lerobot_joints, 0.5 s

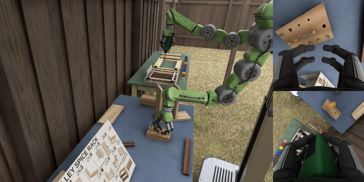R joints -4 62 30 23 121 147 72, 703 -154 458, 6 2 -100, 61 79 5, 18, tips 19 -16 145, 18 18 145, -18 18 145, -18 -18 145. L joints 25 13 1 80 138 105 107, 481 425 67, 5 20 -98, -97 26 0, 18, tips 19 17 131, 18 -17 130, -18 -17 131, -18 17 131. Torso joints 840. Base. Camera 199 1313 790, 42 -80 -43, -88 -48 3
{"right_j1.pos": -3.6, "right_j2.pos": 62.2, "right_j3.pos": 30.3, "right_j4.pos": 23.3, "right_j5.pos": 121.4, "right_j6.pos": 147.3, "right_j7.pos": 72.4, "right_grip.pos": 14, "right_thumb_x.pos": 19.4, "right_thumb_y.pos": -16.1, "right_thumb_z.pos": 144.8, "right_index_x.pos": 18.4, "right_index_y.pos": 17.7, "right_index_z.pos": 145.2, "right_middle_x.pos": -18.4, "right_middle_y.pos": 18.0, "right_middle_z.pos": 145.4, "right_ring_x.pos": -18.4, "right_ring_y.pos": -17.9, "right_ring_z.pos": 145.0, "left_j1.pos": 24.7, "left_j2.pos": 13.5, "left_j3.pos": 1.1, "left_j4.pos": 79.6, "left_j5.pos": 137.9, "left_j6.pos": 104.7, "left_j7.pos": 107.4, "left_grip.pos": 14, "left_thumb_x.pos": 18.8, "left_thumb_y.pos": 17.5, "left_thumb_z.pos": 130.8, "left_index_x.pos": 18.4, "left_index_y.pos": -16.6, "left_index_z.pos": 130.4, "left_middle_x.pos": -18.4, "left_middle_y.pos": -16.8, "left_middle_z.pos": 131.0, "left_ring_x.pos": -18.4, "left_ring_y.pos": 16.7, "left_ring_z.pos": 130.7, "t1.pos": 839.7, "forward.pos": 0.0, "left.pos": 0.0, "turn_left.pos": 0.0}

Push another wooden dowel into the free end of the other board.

{"right_j1.pos": -3.6, "right_j2.pos": 62.3, "right_j3.pos": 30.5, "right_j4.pos": 23.2, "right_j5.pos": 121.3, "right_j6.pos": 147.4, "right_j7.pos": 72.3, "right_grip.pos": 2, "right_thumb_x.pos": 18.4, "right_thumb_y.pos": 12.8, "right_thumb_z.pos": 128.8, "right_index_x.pos": 18.9, "right_index_y.pos": -24.3, "right_index_z.pos": 118.7, "right_middle_x.pos": -17.4, "right_middle_y.pos": -24.0, "right_middle_z.pos": 119.4, "right_ring_x.pos": -17.4, "right_ring_y.pos": 23.2, "right_ring_z.pos": 120.0, "left_j1.pos": 24.6, "left_j2.pos": 14.1, "left_j3.pos": 0.2, "left_j4.pos": 78.2, "left_j5.pos": 139.0, "left_j6.pos": 102.4, "left_j7.pos": 108.9, "left_grip.pos": 14, "left_thumb_x.pos": 18.9, "left_thumb_y.pos": 17.0, "left_thumb_z.pos": 131.5, "left_index_x.pos": 18.4, "left_index_y.pos": -16.6, "left_index_z.pos": 130.5, "left_middle_x.pos": -18.4, "left_middle_y.pos": -17.0, "left_middle_z.pos": 131.1, "left_ring_x.pos": -18.4, "left_ring_y.pos": 16.9, "left_ring_z.pos": 130.9, "t1.pos": 839.8, "forward.pos": -0.1, "left.pos": 0.0, "turn_left.pos": 0.0}
